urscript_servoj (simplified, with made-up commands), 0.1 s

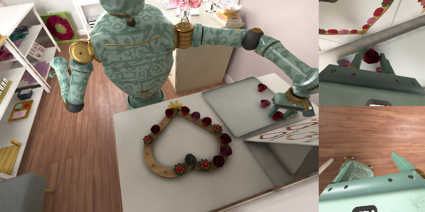R joints 38 27 141 126 89 139 30, -88 -485 698, -17 -6 -98, -93 -32 19, 110. L joints 106 71 -94 68 124 -104 2, 537 575 809, -1 0 -100, -46 -89 0, 46. Torso joints 167. Base. Camera 833 1 1398, -63 8 -77, 20 98 -6
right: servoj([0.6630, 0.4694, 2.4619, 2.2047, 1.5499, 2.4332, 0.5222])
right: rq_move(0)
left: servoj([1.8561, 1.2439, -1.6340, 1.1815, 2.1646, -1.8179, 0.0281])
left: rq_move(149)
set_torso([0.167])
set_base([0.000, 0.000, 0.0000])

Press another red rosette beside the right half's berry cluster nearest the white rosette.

left: servoj([1.8628, 1.2440, -1.6322, 1.1817, 2.1690, -1.8294, 0.0337])
left: rq_move(175)
set_base([0.000, 0.000, -0.0003])
